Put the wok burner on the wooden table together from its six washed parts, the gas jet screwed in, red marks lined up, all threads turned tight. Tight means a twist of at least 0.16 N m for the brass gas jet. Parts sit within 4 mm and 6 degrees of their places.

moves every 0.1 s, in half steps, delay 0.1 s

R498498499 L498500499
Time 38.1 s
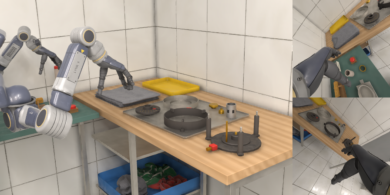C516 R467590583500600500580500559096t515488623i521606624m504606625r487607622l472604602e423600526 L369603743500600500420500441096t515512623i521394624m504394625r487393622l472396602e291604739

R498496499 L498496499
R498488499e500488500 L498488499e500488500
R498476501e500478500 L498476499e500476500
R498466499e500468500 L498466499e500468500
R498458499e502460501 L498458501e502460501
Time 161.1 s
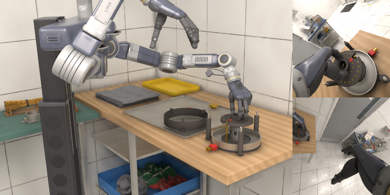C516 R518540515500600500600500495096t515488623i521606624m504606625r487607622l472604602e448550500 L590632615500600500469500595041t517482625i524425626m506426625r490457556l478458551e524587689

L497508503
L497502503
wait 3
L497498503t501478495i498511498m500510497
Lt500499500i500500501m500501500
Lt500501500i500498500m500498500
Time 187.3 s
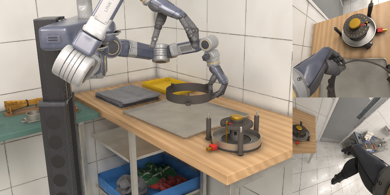C516 R518540516500600500600500495096t515488623i521606624m504606625r487607622l472604602e448550500 L572622660462591515416459535000t518459624i523445625m503446625r488452621l472438609e516581717

hold
L498494501504494505500
L499494498504486505500
L501494496502478506500
L502494493502472506500
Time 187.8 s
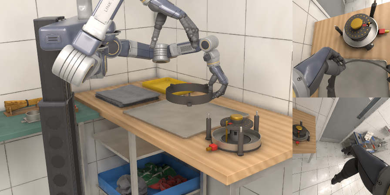C516 R518540516500600500600500495096t515488623i521606624m504606625r487607622l472604602e448550500 L572622659462591513413459529000t518459624i523445625m503446625r488452621l472438609e517581716

L502494493502468506500
L502494493502466506500e502496493
L502494491502464506500
L502494491502464506500
L502494493502464506500
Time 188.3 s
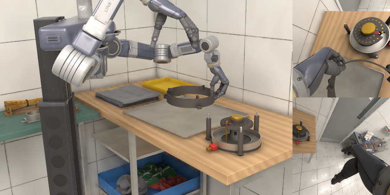C516 R518540516500600500600500495096t515488623i521606624m504606625r487607622l472604602e448550500 L574622656460592500408460501000t518459624i523445625m503446625r488452621l472438609e518581714

L500494494499464504500e504498491
L500494494499464504500
L500494494500464506500
L502494491500464506500e508494483
L502494491498464507500e506494486
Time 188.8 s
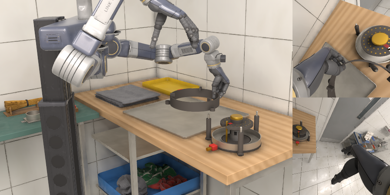C516 R518540516500600500600500495096t515488623i521606624m504606625r487607622l472604602e448550500 L575622653463592487413460469000t518459624i523445625m503446625r488452621l472438609e519581711

L502494493497464505500e504500486
L502492491497464505500
L500494492497464505500
L500494494497464505500
L500494494495464505500e506498484
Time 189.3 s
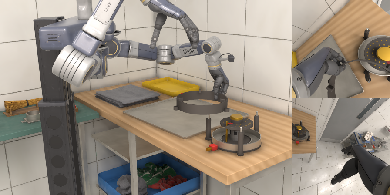C516 R518540515500600500600500495096t515488623i521606624m504606625r487607622l472604602e448550500 L576622650470592475429461442000t518459624i524445625m503446625r488452621l472438609e521581706

L500492492495464504500
L500492492495464504500
L500494494495464504500
L500494492495466504500
L498494492495464504500
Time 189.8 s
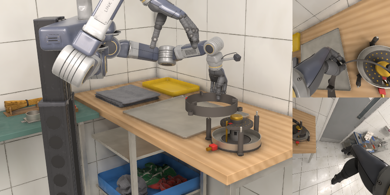C516 R518540515500600500600500495096t515488623i521606624m504606625r487607622l472604602e448550500 L577622647480592466453461421000t518459624i523445625m503446625r488452621l472438609e523582701

L498494492494464502500e505500482
L500494494494464502500e505498482
L500492492494464502500
L500492492494464502500
L499494490494466502500
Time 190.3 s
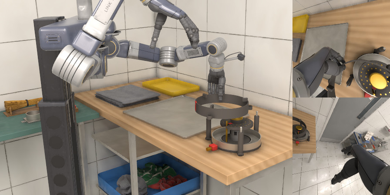C516 R518540515500600500600500495096t515488623i521606624m504606625r487607622l472604602e448550500 L578622644493592462482461410000t518459624i523445625m503446625r488452621l472438609e525582695

L498494492494464500500
L498494492494464500500e505498482
L500492492494466500500e507494479
L500492494494470500500e505496482
L498492494493476498500e504498486
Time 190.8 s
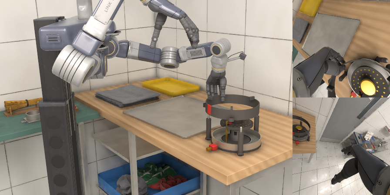C516 R518540515500600500600500495096t515488623i521606624m504606625r487607622l472604602e448550500 L579622641506592462513462409000t518459624i524445625m503446624r488452621l472438609e526582689

L497494497493482498500
L498494499493488496500
L496494501493494498500
L497492503493498498500
hold
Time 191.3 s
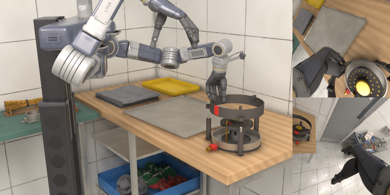C516 R518540515500600500600500495096t515488623i521606624m504606625r487607622l472604602e448550500 L579622639511592463525462411000t518459624i524445625m503446624r488452621l472438609e526582686

hold
hold
hold
hold
L499492502495500495500
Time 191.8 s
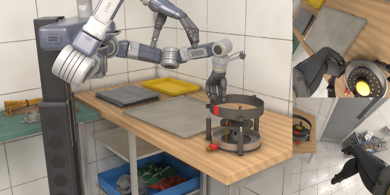C516 R518540515500600500600500495096t515488623i521606624m504606625r487607622l472604602e448550500 L580622640511592463525461411000t518459624i523445625m503446625r488452621l472438609e526582686

hold
hold
L497494503493500498500
hold
L499500502
L498514501
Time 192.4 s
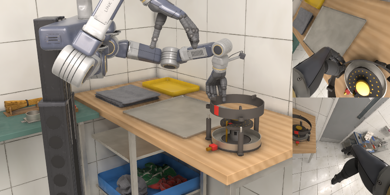C516 R518540515500600500600500495096t515488623i521606624m504606625r487607622l472604602e448550500 L580622640512592463525461411000t518459624i523445625m503446625r488452621l472438609e526582686

L498522501
L498520501
L499516502
L497514503
L497512503
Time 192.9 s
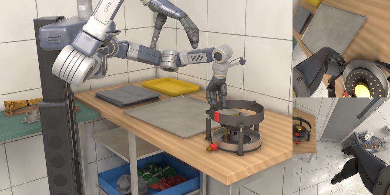C516 R518540515500600500600500495096t515488623i521606624m504606625r487607622l472604602e448550500 L580629639512592463525461411000t518459624i524445625m503446625r488452621l472438609e526585686

L497510503
L497512503
L499512502
L499506502
hold
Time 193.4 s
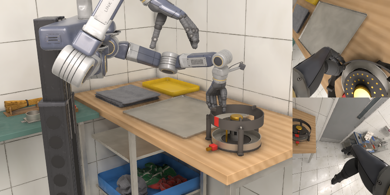C516 R518540515500600500600500495096t515488623i521606624m504606625r487607622l472604602e448550500 L580634639512592463525461411000t518459624i524445625m503446625r488452621l472438609e525588686

hold
L496500501500500500500t502471486i496517493m501509496r500502499
Lt500490497i499506498m500503499r500501500
Lt500501500i501499500m500499500r500499500l500499500
Lt501502500i502498500m500497500r500498500l500497500
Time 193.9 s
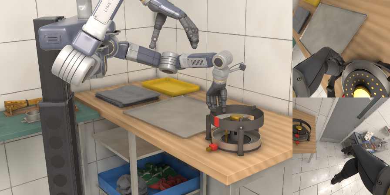C516 R518540515500600500600500495096t515488623i521606624m504606625r487607622l472604602e448550500 L580634639512593465525463410000t517460624i522444626m502446625r487452622l472438609e525587684

L499500502t500503500i501497500m500496500r500496500l500496500
Lt500503500i501496500m500495500r500495500l500495500
Lt498509500i500492500m501492501r501490500l500494500
Li498494500l501497500
Lt498506500r500491500l501500500
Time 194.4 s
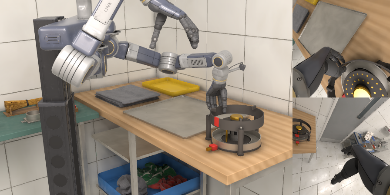C516 R518540515500600500600500495096t515488623i521606624m504606625r487607622l472604602e448550500 L580634639512592463524461411015t517467624i524437626m502438625r488444621l472431609e525588685

Lm501498500r499493500
Li499500500
Lt499500500r500497500
hold
hold
L499482502t500508500i500492500m500492500r500492500l500492500
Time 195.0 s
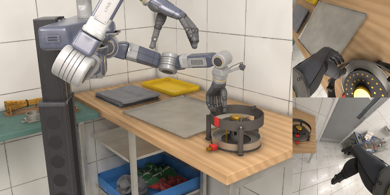C516 R518540515500600500600500495096t515488623i521606624m504606625r487607622l472604602e448550500 L580634639512592463525461411021t515471624i521435626m504435625r488435621l473432609e525588685

L499462502t500517500i500484500m500484500r500485500l500485500e507478502
L499444502t500518500i500482500m500484500r500486500l500485500e511468501
L494432502m500488500r500488500e510464499
L485420500502500501500t500506500l500495500e513442502
L472416498507500502500l500497500e514406513
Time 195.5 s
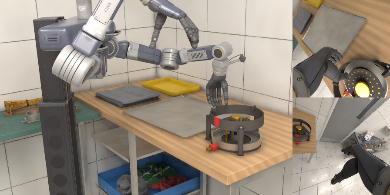C516 R518540515500600500600500495096t515488623i521606624m504606625r487607622l472604602e448550500 L580623639512592463524461411056t515488624i521417626m504418625r488419622l473416610e526582686

Re502502499 L453422497514500504500e510378514
L436434495519502507500e500370506
L434448496519500507500e492388494
L443456496517500508500e487406483
L456468498512500507500e486430481
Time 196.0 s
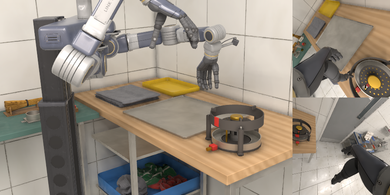C516 R518540515500600500600500495096t515488623i521606624m504606625r487607622l472604602e448550500 L567604638509597476526474407060t515491624i521416626m504416625r488416622l473413609e528552688

L468476499510500505500e487450483
L482488501e494476487
hold
hold
hold
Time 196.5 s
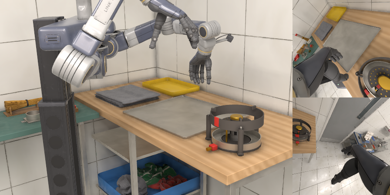C516 R518540515500600500600500495096t515488623i521606624m504606625r487607622l472604602e448550500 L560599638505598483527483405060t515491624i521416626m504416625r488415622l473413609e525541685

hold
L498498501
hold
hold
hold
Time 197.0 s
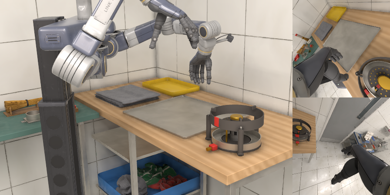C516 R518540515500600500600500495096t515488623i521606624m504606625r487607622l472604602e448550500 L560599638505598483527483405060t515491624i521416626m504416625r488415622l473413609e525541685

hold
hold
hold
hold
hold
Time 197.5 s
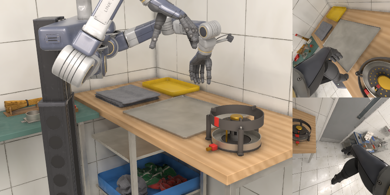C516 R518540515500600500600500495096t515488623i521606624m504606625r487607622l472604602e448550500 L560599637505598483526483405060t515491624i521416626m504416625r488415622l473413609e525541685

done
